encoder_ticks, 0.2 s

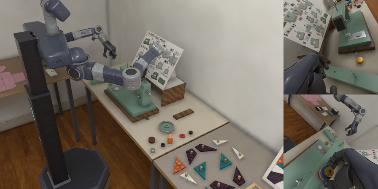R joints 48 91 -82 74 124 -86 -71, 494 -185 1045, 0 1 -100, -16 99 1, 30, tips 15 24 124, 24 70 125, 6 69 125, -9 40 63, -21 39 57. L joints 65 73 -79 76 103 -77 -52, 504 298 949, -9 -5 -99, -50 87 0, 29, tips 16 -16 107, 16 -78 108, 6 -43 74, -10 -40 66, -21 -39 59. Torso joints 590. Base. Camera -303 -1429 1879, 45 70 -56, 84 -54 1
2593,3079,1118,2895,3456,1069,1238,30,15,24,124,24,70,125,6,69,125,-9,40,63,-21,39,57,2785,2874,1151,2912,3216,1171,1459,29,16,-16,107,16,-78,108,6,-43,74,-10,-40,66,-21,-39,59,590,0,0,2048

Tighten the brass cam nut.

2504,3096,1101,2782,3488,926,1027,31,15,24,124,23,70,125,6,70,125,-10,40,65,-21,39,58,2786,2877,1153,2915,3218,1169,1462,29,15,-17,107,15,-78,108,6,-44,73,-10,-41,66,-21,-39,59,588,0,0,2048
